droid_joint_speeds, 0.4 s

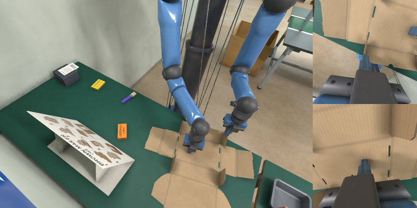R joints -27 14 75 0 -88 35, 473 -17 15, 1 0 -100, -15 -99 -1, 0. L joints -10 -5 113 0 -107 2, 390 159 100, 1 0 -100, -14 -99 0, 0. Torso joints 759. Base. Camera 859 -193 841, -63 -3 -78, -11 99 5

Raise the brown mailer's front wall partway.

[0.00, -0.01, 0.02, 0.00, -0.01, 0.00, 1.00, 0.01, 0.24, -0.35, 0.00, 0.10, -0.01, 1.00, -0.001, 0.001, 0.000, -0.001]
